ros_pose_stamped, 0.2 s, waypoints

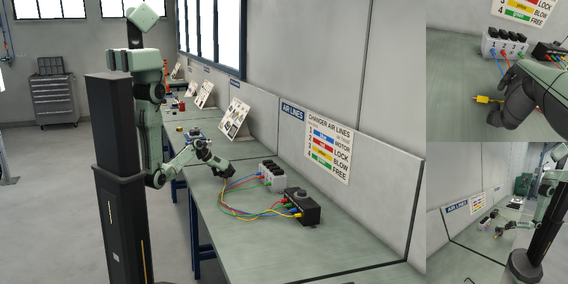R 532 -27 30, 32 9 -94, 39 -92 4, 17, tips 22 31 129, 23 82 130, 8 52 89, -13 48 80. Base. Camera -817 -1240 848, 68 66 -32, 69 -73 -3
pose: {position: {x: 0.5316, y: -0.0272, z: 0.0304}, orientation: {x: -0.965, y: -0.202, z: -0.168, w: 0.012}}
gripper: {position: 0.0172}
thumb: {thumb_x: 0.0220, thumb_y: 0.0307, thumb_z: 0.1286}
index: {index_x: 0.0230, index_y: 0.0819, index_z: 0.1301}
middle: {middle_x: 0.0083, middle_y: 0.0521, middle_z: 0.0893}
ring: {ring_x: -0.0133, ring_y: 0.0484, ring_z: 0.0797}
base: {forward: 0.0000, left: 0.0000, turn_left: 0.000}

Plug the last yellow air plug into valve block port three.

pose: {position: {x: 0.5331, y: -0.0230, z: 0.0304}, orientation: {x: -0.964, y: -0.206, z: -0.171, w: 0.016}}
gripper: {position: 0.0174}
thumb: {thumb_x: 0.0221, thumb_y: 0.0315, thumb_z: 0.1286}
index: {index_x: 0.0230, index_y: 0.0815, index_z: 0.1299}
middle: {middle_x: 0.0082, middle_y: 0.0516, middle_z: 0.0889}
ring: {ring_x: -0.0134, ring_y: 0.0484, ring_z: 0.0799}
base: {forward: -0.0002, left: 0.0000, turn_left: -0.001}
